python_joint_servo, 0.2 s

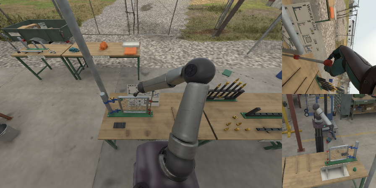R joints 12 42 40 107 73 -56 -112, 595 47 1247, 15 -63 -76, 97 24 0, 11, tips 15 29 124, 15 64 125, 7 45 62, -10 43 56, -22 42 51. Torso joints 986. Base. Head 0 50. Camera 20 154 1867, 64 0 -77, 0 -100 0
arm.servo_j([0.209, 0.732, 0.706, 1.865, 1.281, -0.971, -1.948])
arm.gripper.move(0.011)
arm.move_thumb(0.015, 0.029, 0.124)
arm.move_index(0.015, 0.064, 0.125)
arm.move_middle(0.007, 0.045, 0.062)
arm.move_ring(-0.010, 0.043, 0.056)
arm.move_little(-0.022, 0.042, 0.051)
torso.move(0.986)
base.move(0.000, 0.000, 0.000)
head.move(-0.001, 0.873)

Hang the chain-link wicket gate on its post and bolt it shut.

arm.servo_j([0.192, 0.811, 0.686, 1.867, 1.195, -0.997, -1.870])
arm.gripper.move(0.000)
arm.move_thumb(0.018, 0.067, 0.105)
arm.move_index(0.023, 0.025, 0.104)
arm.move_ring(-0.011, 0.043, 0.055)
arm.move_little(-0.021, 0.042, 0.051)
head.move(0.001, 0.874)
